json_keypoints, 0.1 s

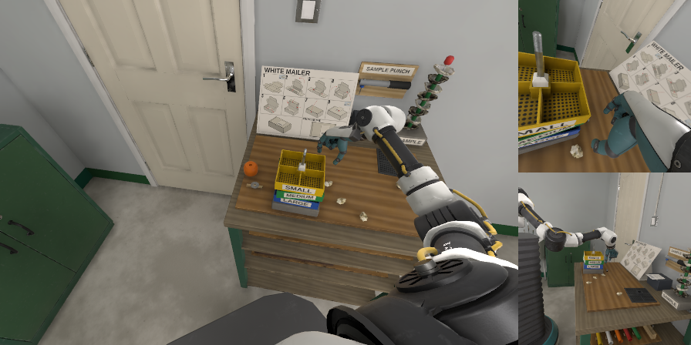R 487 -484 127, -2 16 -99, 97 25 3, 36, tips 15 12 124, 15 82 126, 6 43 74, -10 40 66, -22 39 59. Base. Head -24 49. Camera 63 -38 694, 60 -26 -76, -41 -91 0
{"arm": {"points": [488.5, -503.7, 245.5, 459.8, -491.3, 126.4, 513.6, -477.1, 127.9], "thumb": [15.0, 12.1, 124.3], "index": [15.0, 82.1, 125.8], "middle": [6.2, 43.5, 73.8], "ring": [-10.0, 40.0, 65.5], "little": [-21.6, 39.3, 59.2]}, "base": [0.0, 0.0, 0.000], "head": [-0.419, 0.854]}

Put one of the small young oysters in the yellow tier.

{"arm": {"points": [455.8, -517.0, 205.1, 424.9, -494.3, 87.7, 483.3, -493.0, 87.1], "thumb": [14.8, 9.9, 124.3], "index": [14.8, 83.6, 125.7], "middle": [6.2, 43.5, 74.1], "ring": [-10.1, 40.1, 65.1], "little": [-21.0, 38.8, 58.6]}, "base": [0.1, 0.0, 0.000]}
